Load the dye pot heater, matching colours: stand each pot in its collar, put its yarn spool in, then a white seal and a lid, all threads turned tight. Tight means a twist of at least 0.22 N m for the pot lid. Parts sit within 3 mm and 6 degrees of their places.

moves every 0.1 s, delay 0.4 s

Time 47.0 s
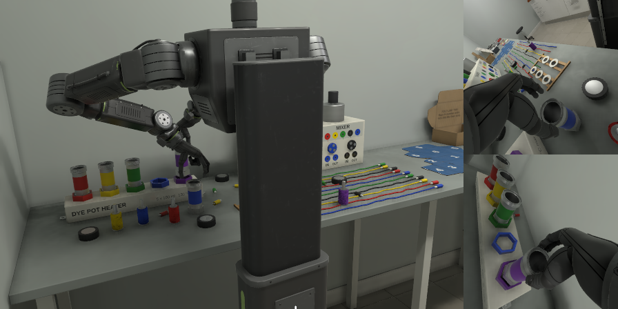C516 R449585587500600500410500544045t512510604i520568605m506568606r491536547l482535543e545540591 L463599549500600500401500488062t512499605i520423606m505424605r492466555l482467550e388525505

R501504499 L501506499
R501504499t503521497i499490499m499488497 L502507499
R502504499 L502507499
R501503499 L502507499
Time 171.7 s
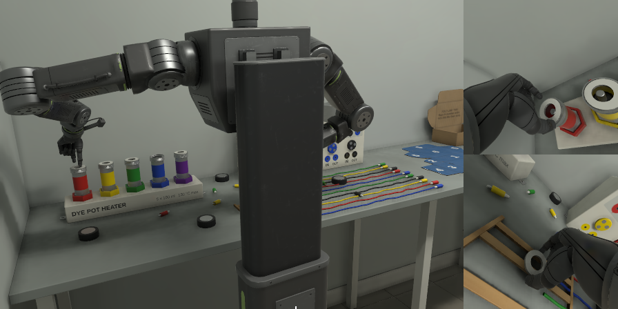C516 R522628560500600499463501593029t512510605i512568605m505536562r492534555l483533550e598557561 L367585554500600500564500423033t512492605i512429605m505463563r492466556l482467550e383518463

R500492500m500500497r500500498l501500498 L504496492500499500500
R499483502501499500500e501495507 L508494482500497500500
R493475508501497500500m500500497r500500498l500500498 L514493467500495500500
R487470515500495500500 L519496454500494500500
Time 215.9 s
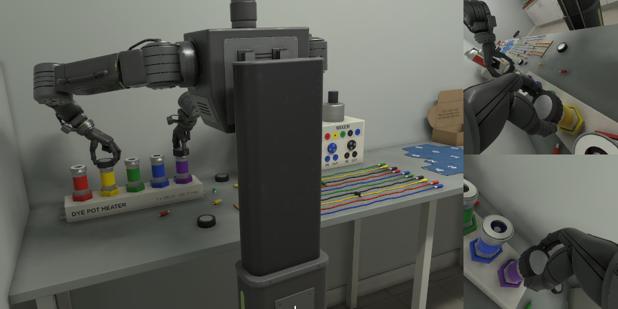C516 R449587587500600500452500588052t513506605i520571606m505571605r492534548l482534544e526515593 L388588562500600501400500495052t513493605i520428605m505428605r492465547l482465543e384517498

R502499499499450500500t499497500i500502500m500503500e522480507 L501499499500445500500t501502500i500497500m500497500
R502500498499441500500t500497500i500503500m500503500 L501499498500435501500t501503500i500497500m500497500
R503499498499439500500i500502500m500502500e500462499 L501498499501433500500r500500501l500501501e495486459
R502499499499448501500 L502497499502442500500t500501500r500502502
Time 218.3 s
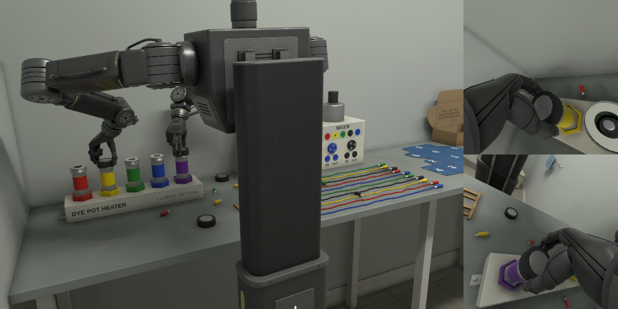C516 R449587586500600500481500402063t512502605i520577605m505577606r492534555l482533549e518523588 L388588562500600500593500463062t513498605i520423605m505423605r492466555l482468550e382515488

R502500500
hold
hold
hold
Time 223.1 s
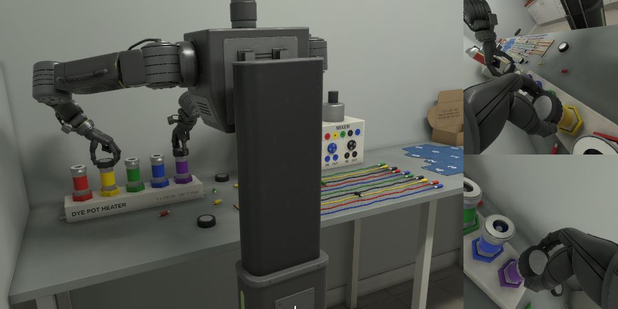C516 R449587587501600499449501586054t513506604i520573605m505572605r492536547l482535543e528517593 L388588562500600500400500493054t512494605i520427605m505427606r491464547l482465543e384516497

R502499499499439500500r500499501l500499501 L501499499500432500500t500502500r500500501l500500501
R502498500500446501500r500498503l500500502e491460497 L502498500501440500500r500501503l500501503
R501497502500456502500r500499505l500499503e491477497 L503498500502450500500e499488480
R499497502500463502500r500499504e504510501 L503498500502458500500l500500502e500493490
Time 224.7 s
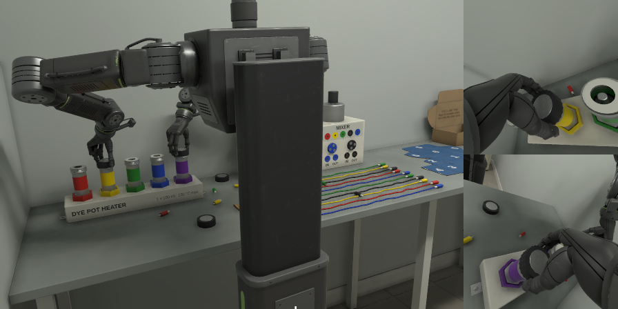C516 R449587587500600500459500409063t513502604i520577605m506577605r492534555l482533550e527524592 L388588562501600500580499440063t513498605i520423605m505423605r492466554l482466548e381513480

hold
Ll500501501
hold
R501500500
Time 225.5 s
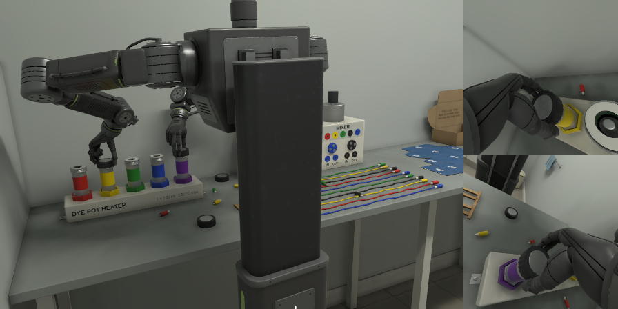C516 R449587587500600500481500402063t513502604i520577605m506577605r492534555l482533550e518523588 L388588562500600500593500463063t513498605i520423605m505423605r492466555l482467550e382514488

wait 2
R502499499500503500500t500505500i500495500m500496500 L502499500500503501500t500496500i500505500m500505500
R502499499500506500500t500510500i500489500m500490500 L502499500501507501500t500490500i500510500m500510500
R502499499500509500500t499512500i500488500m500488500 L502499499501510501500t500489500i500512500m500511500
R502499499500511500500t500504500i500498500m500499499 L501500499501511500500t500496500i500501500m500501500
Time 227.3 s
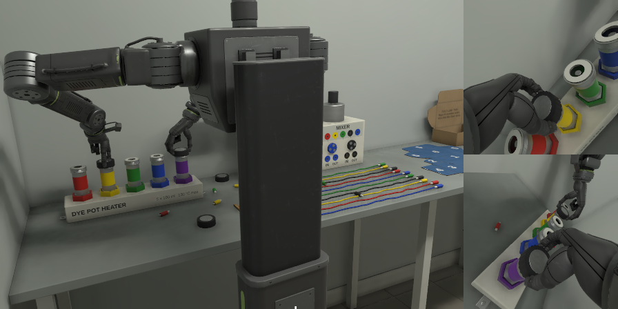C516 R449588587501600500409501459052t513507605i521572606m506572605r492534550l482533546e536512596 L388588562500600500513500401052t513492605i520428605m505427605r492466551l482467545e381511473

R501499498500512500500 L501499499500514500500
R501500498500513500500 L501499499500514500500
R502501492498511499500e481480491 L501499499500514500500
R502501493499512499500e506508503 L501499499500515500500
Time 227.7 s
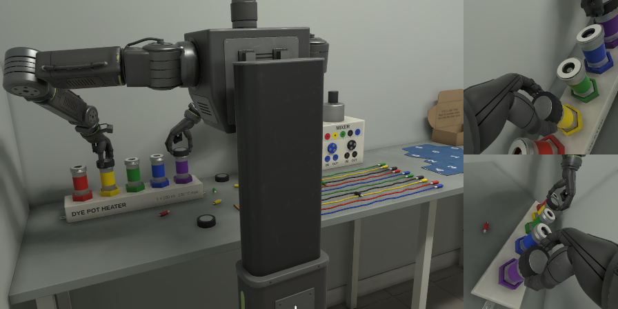C516 R449588587500600500403500477052t513507605i521572606m506572606r492534549l482533544e534503595 L388588562500600500493500400052t513493605i520429605m505428605r492466549l482467544e381509473

R503500497500521499500t504519498m499492498r500501499l500501500e535546516 L501500499500525500500
R503500504502535500500 L502500500500538501500
R503500507502547501500 L502500500500550500500
R501500506502555501500 L502500500500560500500
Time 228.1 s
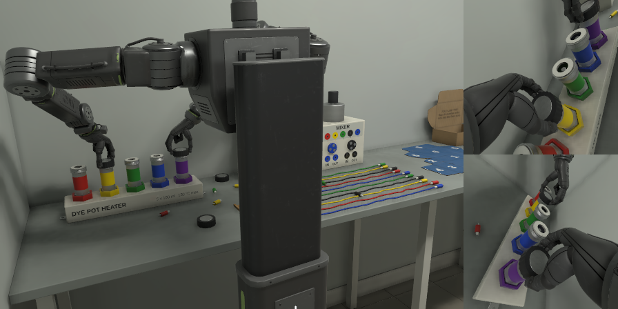C516 R449588586500600499400500490052t511507605i520572606m505572606r492535547l482534543e526493592 L388588562500600500477500403052t513493605i520429605m505428605r492466548l482466543e381509474

R500500502501560501500e488535496 L501500499500566499500e507515551
R500500500501563500500e474524492 L501499499500570499500
R501499500501558500500e467513490 L501499500500564499500
R502499500501540500500 L501499500500544499500
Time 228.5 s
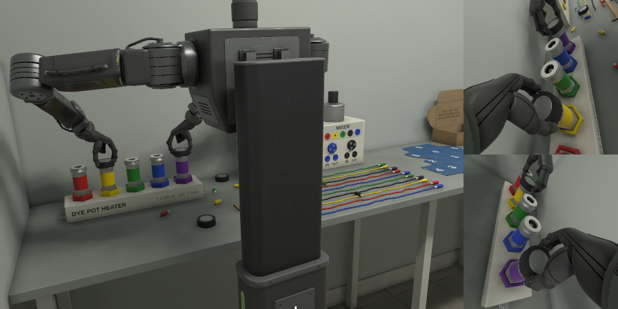C516 R449588586501600499404501528052t513507605i520572606m505572605r492536547l482535543e536507596 L388588562500600499438499421052t513493605i520429605m505428605r492466548l482466543e381512478

hold
hold
L502499499t497481498i500509500r500499499l500499499
hold
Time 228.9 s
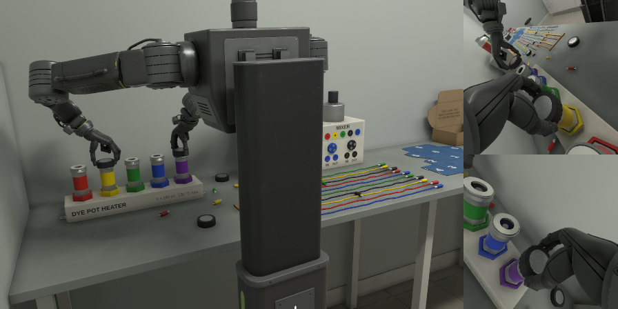C516 R449588587500600499443501582052t513507605i520572606m505572605r492536547l482535543e531516594 L388588562501600500401501486052t514493605i520429605m505428605r492466548l482466543e383516494

hold
hold
hold
R502498499
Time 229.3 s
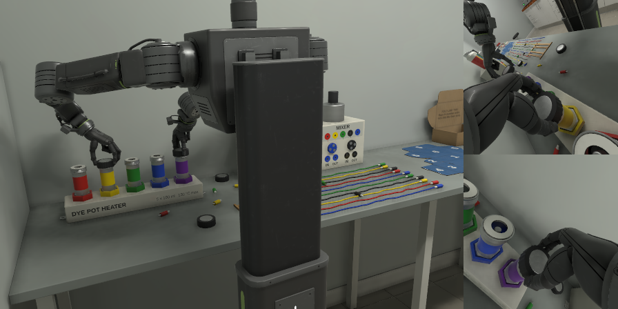C516 R449588587500600500452500588052t514507605i520572606m505572605r492536547l482535543e527517593 L388588562501600500400501497052t514493605i520429605m505429605r492465547l482465543e385517499

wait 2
R501499499500496500500t501517498i498490499m501493499 L502499499500496501500t497483498m500509499r499499500
R501499499500491500500t500508500i499496500m500497500 L502499499500491501500t498492500i500504500m500504500r500499500
R502499499500483500500t500499500i501500500m500501500 L502499499500484500500t501500500i500499500m500499500r500501500
R502498500500475500500i501501500 L501499499500475500500t501501500r500501500
R502499500500461500500t500498500i500501500m500502500e522487507 L501500499500461500500t501502500i500498500m500499500e492494469
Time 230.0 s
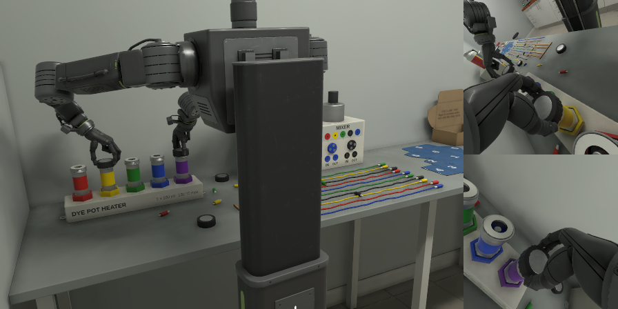C516 R449588587500600500452500588052t514507605i520572606m505572605r492536547l482535543e527517593 L388588562501600500400501497052t514493605i521429606m505428605r492465547l482465542e385517499

R502499499500449501500t500498500i500502500m500502500 L501499499500447500500t501502500i500498500m500499500
R502500498500441500500t499497500i500503500m500503500e518472506 L501499499501437500500t501503500i500497500m500497500
R502499498499439501500 L501498499501435500500
R502498499499447501500 L502498499501442500500
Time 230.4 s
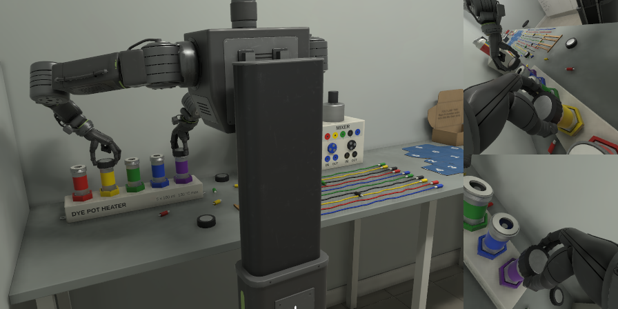C516 R449588587501600500435501576056t514506605i520574605m505574605r492536547l482535543e530516594 L388588562500600500403500476055t513495605i521427606m505426605r492465547l482465542e383516495

R501497502500457502500i500499500e490475497 L502498499501453500500t500501500i499500500r500500502l500501501e498487481
R499497503501465502500e502506501 L503499499501461500500i499500500r500501503l500500502e499491492
R500498502501466501500m500499500r500500501l500500501e516541504 L503499500501463500500l500500502
R502500500500463500500r500500503 L504499500501461499500l500500501
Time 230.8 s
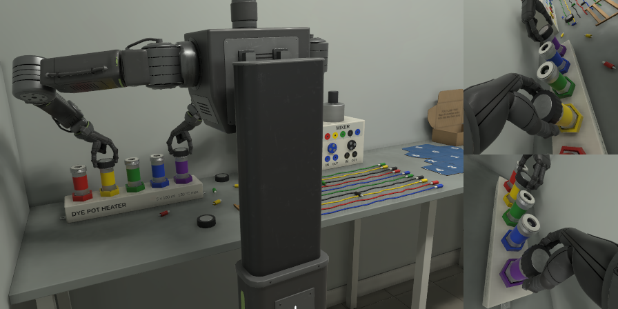C516 R449588586502600500404502528061t514503605i520577605m505577605r492536547l482535543e536508596 L387589562499600499434499425061t514497605i521424606m505424605r492465547l482465542e381513480

R504500499499460501500r500499503l501498505e510540499 L503498500501458500500r500500501l500500501e501513491
R503499499499456501500m501500500r500498505l500499503e493541494 L502498500501453500500
R501499498499449501500r500500503 L500498499501445501500t499500500r500500502l500500501
R501500498500442500500i499500500r500500503l500500501e462528485 L499498501502445501500r500501502l501502503
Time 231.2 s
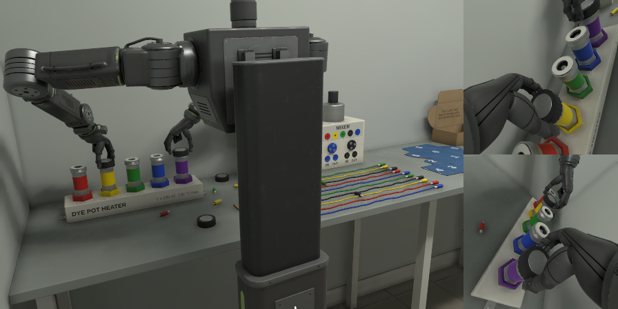C516 R449587587501600501403501476062t513502605i520576605m505577605r492536547l482535544e536506596 L387589562500600499485499401062t514498605i520424606m505423605r492466550l481465544e381509474

R501500499500438500500t499500500r500500502l500500501e448512480 L500497502502460501500r500500502
R501499499500443500500r500499503l501499503e442499479 L500498501r500500502
R501498498500461500500 Lr500500502l500500501
Ll500500501
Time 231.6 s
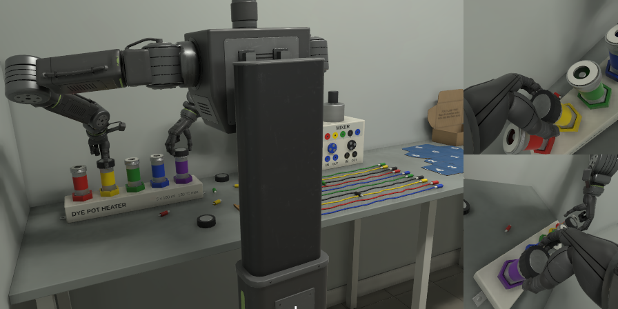C516 R449587587501600500423501437062t513502605i520576605m505577605r492534552l482534547e536521595 L388589561501600498532498405063t514498605i520424606m505423605r492466551l481465545e381513472

Lr500500502l500500501
R503499500 L503499500500500501500l500500501
R502500501500500500500 Ll500500501
Ll500500501
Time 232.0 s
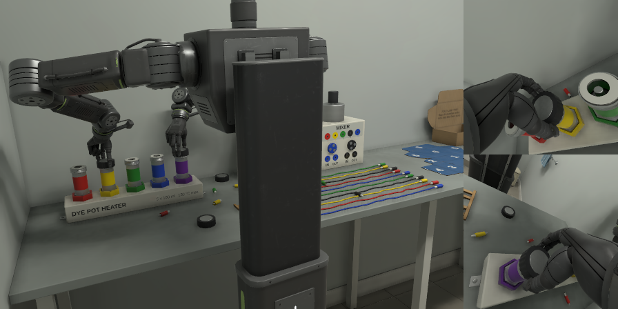C516 R449588586500600499479499402062t513502605i519576605m506577605r492534555l482533550e520523589 L387588562500600500562500422062t513498605i520424606m505423605r492467554l482467548e381514476

hold
R501499498
hold
hold
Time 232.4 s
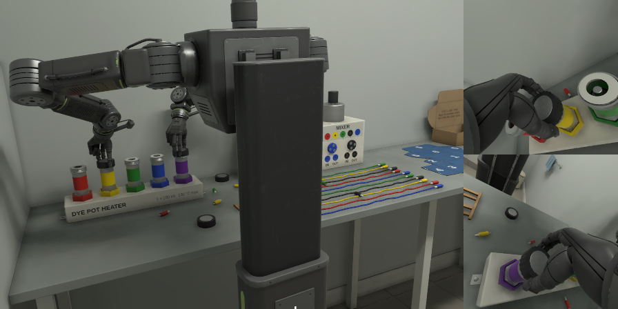C516 R449587587500600500481500402062t513502605i519576605m506577605r492534555l482533550e518523588 L388588562499600500562501422062t513498605i520424606m505423605r492466555l482467549e381515477

hold
R502499500
hold
L502499499
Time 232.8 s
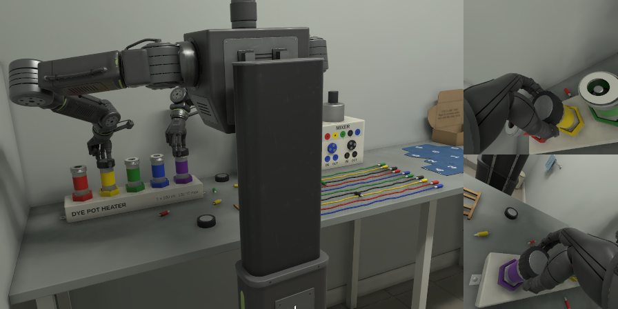C516 R449587586500600500481500402062t513502605i519576605m506577605r492534555l482533550e518523588 L388588562499600500562501422062t513498605i520424606m505423605r492466555l482467550e381515477

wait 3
R502500499501503500500t500503500i500497500m500496500 L501499499500503499500t500497500i500503500m500504500
R502500500501507500500t500508500i500491500m500490500 L501498499500507499500t500491500i500509500m500510500
R502500500501509500500t500511500i500489500m500489500 L501498498500509499500t500489500i500511500m500512500
R502500500500511501500t500500499i500501500m499500500 L501499498500511500500t500499500i500499500m501500500
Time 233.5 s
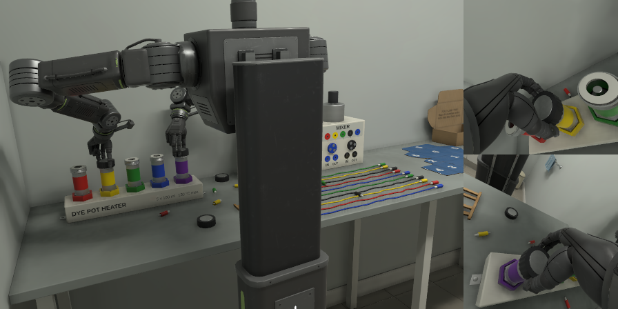C516 R449587587500600500481500402062t513502605i519576605m506577605r492534555l482533550e518523588 L388588562499600500562501422062t513498605i520424606m505423605r492466555l482467550e381515477

R502500499500515501500t501507500i500499500m500498500r500500499l500500499e513498506 L502499499500515500500t500493500i499500500m500501499r500500499
R502500500500521500500t502515499i499496500m500495499r500500497l500500498 L502499499500521501500t499485499i499504500m500504499r500500497l501500498
R502499500500533500500t502517499i499492500m500491499 L502499499499533500500t499483499i499509500m500508499
R502500500500544500500t502519498i499489499m500489498l501500498e535487513 L502500499499544500500t500483498i500512499m500511498
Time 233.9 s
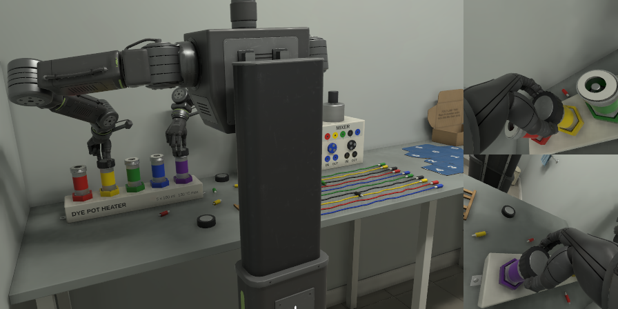C516 R449588587500600500474501403054t512505605i520571606m506572605r492534555l482533550e520523589 L388588562501600500556500417054t513495605i520429606m505429606r492466555l482467550e381514475

R502499499500551501500t501518498m499488498r500500498l501501498 L501499499500550500500m500512498r500500498l501500498
R502499499500551501500r500500498 L501499499501550500500r500500498
R502499499499546501500r500500498l500500498e514464507 L500499500501545500500t500483498r500500498l500500498
R502499499499535501500 L501499500501532500500e500504509
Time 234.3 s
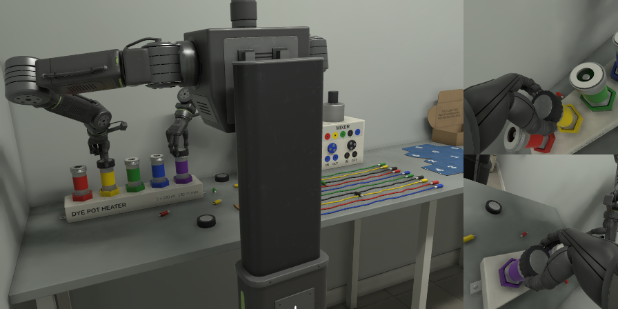C516 R449588587501600501448501414053t513507604i520573605m506573605r492534553l482533548e526522592 L388588562500600499531499405053t513492605i520426606m505427605r492466553l482467548e381513473

R502499499499523501500r500500498l500500498e496472500 L501499500501520500500t498482498m500510499r500500498l500500498
R501499499500516500500 L502498499501511500500
R502499499500513500500 L502499499500507500500
R502499499501512500500t501519498r499501498l500501499 L503499499500506500500i499510500r500499499l500499499
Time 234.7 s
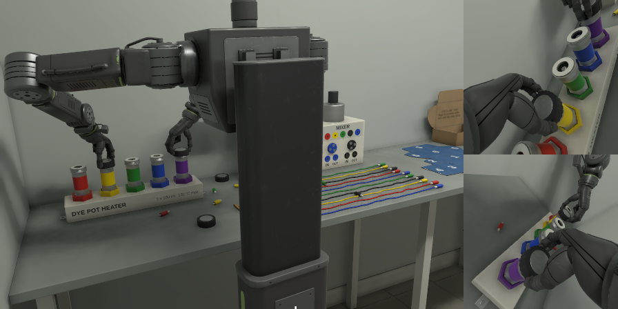C516 R449588587501600501413501451052t513507604i520572605m505572605r492534551l483533546e536513596 L388588562500600499482499402052t514493605i520428605m505428605r492467551l483467546e381511473

R501499499500512500500 L502499499500506500500
R501499499500512500500 L502499499500506500500
R501499498500512500500 L502499499500506500500
R503502489498509498500e493495497 L502499499500506500500r499499499l500499499
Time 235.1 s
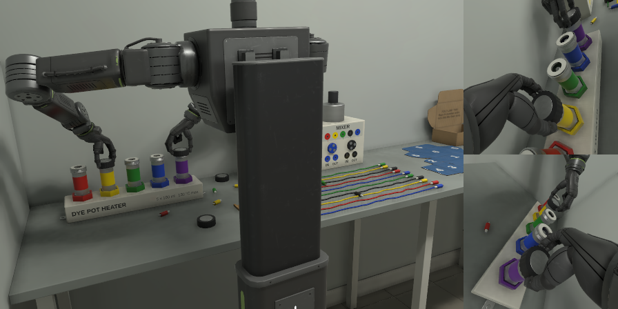C516 R449588587500600500403500475052t513507604i520571605m505572605r492534549l482533544e533503595 L388588562500600500463500407052t513493605i520428605m504428605r492467549l482467544e381512474

R503500494499511499500m501490499r500501499l500501499e525532512 L502499499500506500500
R503499501500515500500e542550519 L502498499500507500500
R503500509502519501500e536548514 L503498500500508500500
R503500507502519501500 L503498500500508500500r500499499
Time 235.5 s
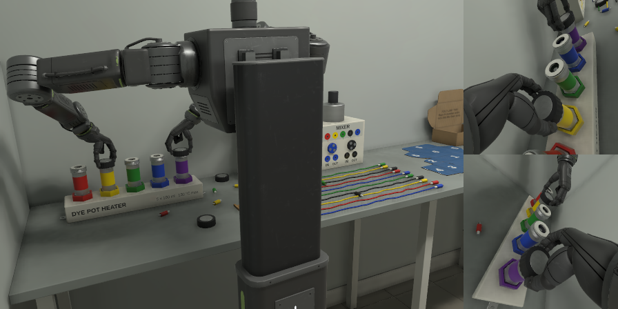C516 R449588587500600500401500487052t513507604i520571605m505572605r491534548l482534544e527494592 L388588562500600500458500409052t513493605i520428606m504428605r492466548l482466544e381513475

R501499501501518501500 L501499499500508500500
R501499499501518500500 L501499498500508500500
R502499500500518500500 L502499499500508500500
R502499500500517500500 L502498499500508501500
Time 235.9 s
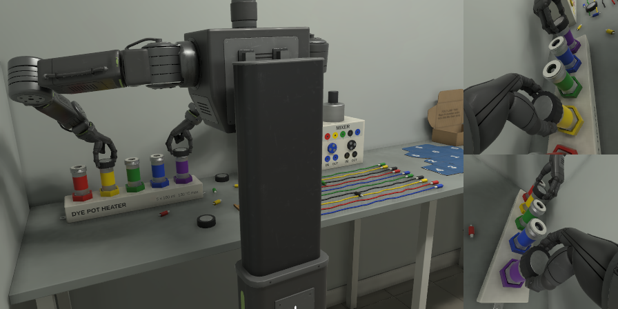C516 R449588586501600499400501504052t511507604i520571605m506572605r492535547l482535543e535504596 L388588562500600500450500414052t513493605i520428606m504428605r491465548l482465543e381513476

R502499500500526500500 L502499499500513501500
R502500500501541500500e489522496 L502499499500520500500
R502500499501554500500e476519493 L502499499500526500500
R502499499501561501500t503519498m499489498r500501500e465513490 L502499499500528500500
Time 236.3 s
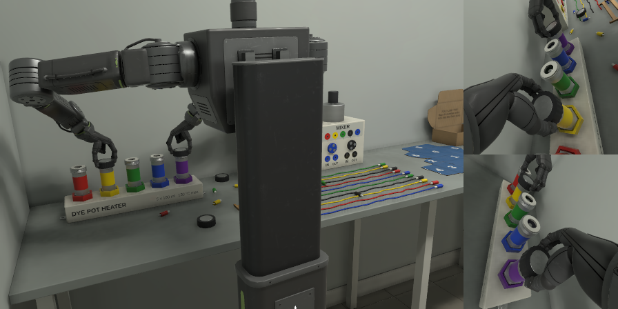C516 R449588586501600500403501522052t512507604i520571605m506572605r492535547l482535543e538511597 L388588562501600500443500418052t513493605i520428606m504428605r491464547l482465543e381514477

R502499499501550501500e465504490 L501499499500529500500
R502499499501530500500 L502499499500529500500
L502499499500530500500
R502499499500503500500 L502499499500530500500
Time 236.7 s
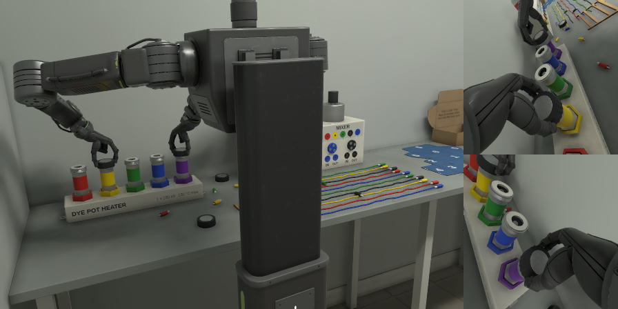C516 R449588587501600499425501566052t513507604i520571605m506572605r492535547l482535543e536517596 L388588562500600500425500433052t513493605i520428606m504428605r491464547l482465543e381515481

R502499499500501500500 L502499499500526500500e506501527
L502499499500520500500t496481498m502509499
L502498499500514501500t493481498
L502499498500512501500
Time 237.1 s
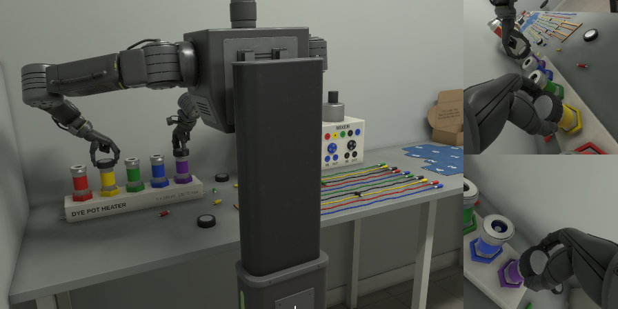C516 R449588587500600500452500588052t513506604i520571605m506572605r492536547l482535543e527517593 L388588562500600500407500462052t514493605i519428606m504429605r491464547l482465543e382517488

L501499499500496500500
Lt490481497i501509499
hold
L502499499
